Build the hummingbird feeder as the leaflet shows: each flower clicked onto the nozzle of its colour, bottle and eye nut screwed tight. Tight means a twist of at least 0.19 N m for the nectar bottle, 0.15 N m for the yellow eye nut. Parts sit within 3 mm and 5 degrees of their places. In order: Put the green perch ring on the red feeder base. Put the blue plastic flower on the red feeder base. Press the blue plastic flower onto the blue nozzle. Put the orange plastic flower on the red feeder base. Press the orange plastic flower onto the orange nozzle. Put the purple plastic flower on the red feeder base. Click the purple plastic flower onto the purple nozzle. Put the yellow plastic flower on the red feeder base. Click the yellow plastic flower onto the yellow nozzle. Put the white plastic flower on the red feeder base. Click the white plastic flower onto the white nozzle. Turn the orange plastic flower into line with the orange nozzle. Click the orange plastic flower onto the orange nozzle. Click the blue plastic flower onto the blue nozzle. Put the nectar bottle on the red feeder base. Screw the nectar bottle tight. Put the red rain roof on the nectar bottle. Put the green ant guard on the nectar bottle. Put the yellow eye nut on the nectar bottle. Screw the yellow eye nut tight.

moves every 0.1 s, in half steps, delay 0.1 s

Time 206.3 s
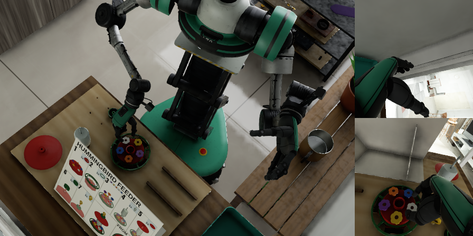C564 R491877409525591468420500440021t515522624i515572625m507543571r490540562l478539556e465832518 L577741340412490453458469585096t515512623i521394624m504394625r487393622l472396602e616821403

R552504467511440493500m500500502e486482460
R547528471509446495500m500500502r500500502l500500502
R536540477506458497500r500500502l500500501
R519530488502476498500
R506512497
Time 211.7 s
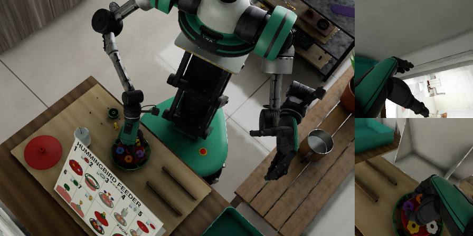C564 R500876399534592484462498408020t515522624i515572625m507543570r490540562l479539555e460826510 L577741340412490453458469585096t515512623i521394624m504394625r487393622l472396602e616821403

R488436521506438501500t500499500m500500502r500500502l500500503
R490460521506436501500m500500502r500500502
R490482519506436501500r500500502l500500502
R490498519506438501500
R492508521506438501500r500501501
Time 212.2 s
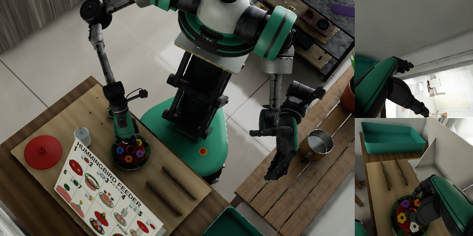C564 R497865405534594508516502401021t514521624i515572625m506543574r490540565l478539559e455816507 L577741340412490453458469585096t515512623i521394624m504394625r487393622l472396602e616821403

R494526521506438503500l501500500
R494554521504438504500
R494572521504444504500
R494572518504454504500
R497552512502468502500
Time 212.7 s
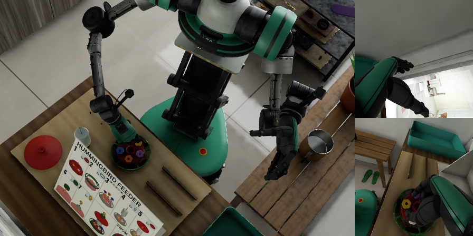C564 R495877412522594527563508423021t514521624i515572625m506543574r490540566l479539559e460820497 L577741340412490453458469585096t515512623i521394624m504394625r487393622l472396602e616821403

R499524506
hold
hold
R500512500500500502500
R502524500
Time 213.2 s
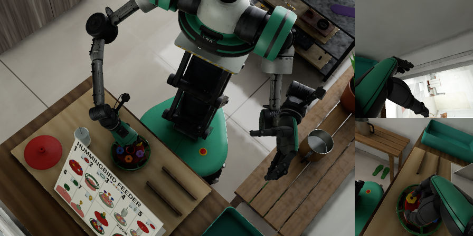C564 R494882413518594529571508430021t514521624i515572625m506543574r490540566l479539559e461822495 L577741340412490453458469585096t515512623i521394624m504394625r487393622l472396602e616821403

R502528500
R502524500
R502524502
R501528506
R499530510i499503501
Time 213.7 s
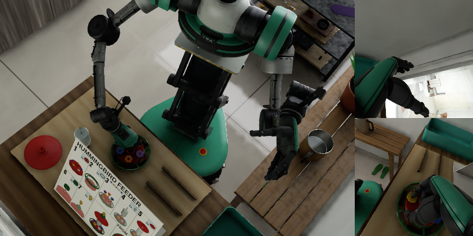C564 R495887412518594529571508430020t514521624i516570624m506543574r490540566l479539559e463823495 L577741340412490453458469585096t515512623i521394624m504394625r487393622l472396602e616820403

Ri499505502
R497528512506498503500i498507502
Ri498508502
Ri498509502
R497524512i498510502
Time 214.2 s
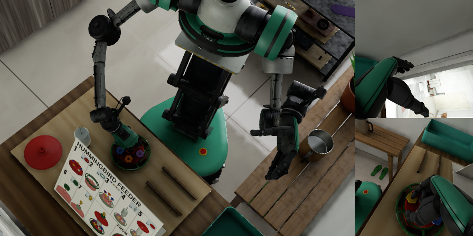C564 R495887412519594527571506430019t514521624i516568624m506543574r490540566l479539559e463824495 L578741341412490453458469585096t515512623i521394624m504394625r487393622l472396602e616821403

R495506508i498510503
R498490504506500503500i498511503
R509492489498502498500
R522500478491506491500
R520514482491506489500i500496499
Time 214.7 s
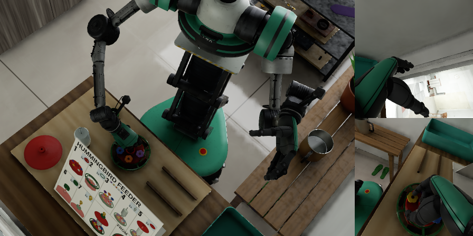C564 R496886411520594526570505429025t514521624i514579627m506543574r490540566l479539559e463824495 L577741340412490453458469585096t515512623i521394624m504394625r487393622l472396602e616821403

R511524491491504491500i501494498
R502518496i501494499
Re498498502
Ri500499500
hold
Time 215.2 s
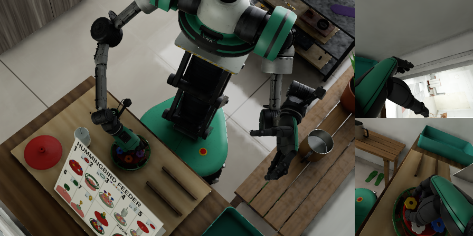C564 R498889409526594521569498427022t514521624i515573626m506543574r490540566l479539559e465826495 L577741340412490453458469585096t515512623i521394624m504394625r487393622l472396602e616821403

R502500502t501501501i500496500
Rt501504500i500495500
Rt501505500i500494500
Rt500505500i500494500
Rt500504500i500497500
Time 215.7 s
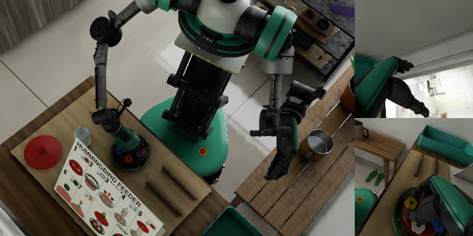C564 R499889409526594521569498427016t515524624i515568626m506543574r490540566l479539559e464826495 L577741340412490453458469585096t515512623i521394624m504394625r487393622l472396602e616821403

Rt500505499i501493498m500500499
Rt501511497i502487496m500500497r500500497l500500498
Rt501517495i502482494
R500498500i502484495m500500497r500500497l500500497
R500494500500502500500t501518495i502483495m500500497r500500497
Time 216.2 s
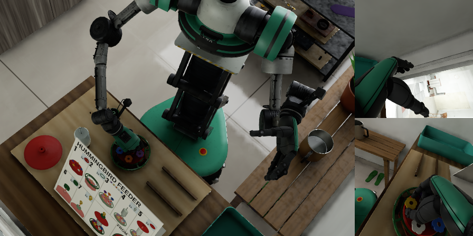C564 R499889409526594521569498427014t515526624i515566625m506543571r490540563l479540557e464826495 L577741340412490453458469585096t515512623i521394624m504394625r487393622l472396602e616821403

R500490500m500500497l501501498
Rm500500497r500500497l501501498
hold
Rm500500497r500500497l500500498
hold
Rt501513497i502487496
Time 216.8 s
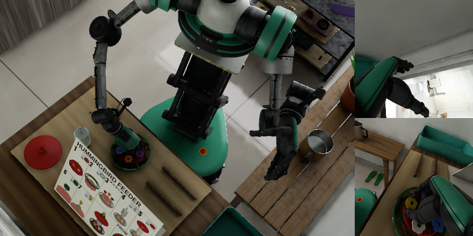C564 R499888409526594521568498427014t515526624i515566625m506543565r491540558l479540553e464826496 L577741340412490453458469585096t515512623i521394624m504394625r487393622l472396602e616821403

R500500500t501504499i501495499m500500501r500500501
R500502500t500499500i500501500m500500502l500500501
Rt500499500i500501500
R500502500t500499500i500502500
Rt500498500i500502500
R500498500t500494500i500506500m500500501r500500501l501500501
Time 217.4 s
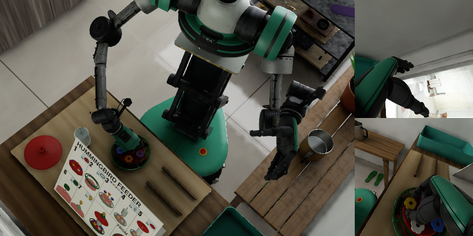C564 R499889409526594521568498427018t515523624i515569625m506543567r491540559l479540554e464826495 L577741340412490453458469585096t515512623i521394624m504394625r487393622l472396602e616821403

R500482500m500500502r500500503l500500502
R500466500t500497500i500504500m500500505r500500504l500500503
R500456500m500500505r499500504
R500456502m500500504r499501503l500500502
R500470502500500498500r500500502l500500502
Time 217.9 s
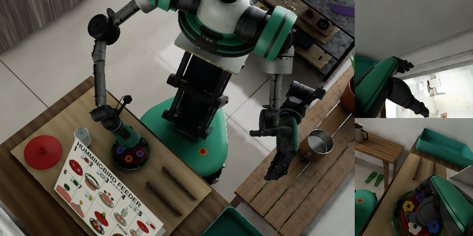C564 R499881409526594521568498427025t514519624i515575626m506543573r490540564l478540557e462823497 L577741340412490453458469585096t515512623i521394624m504394625r487393622l472396602e616821403

R500488500r500500502
Rl500499501
hold
hold
Rt500497501i501505501m500500505
Rt500487501i501515501m499504521
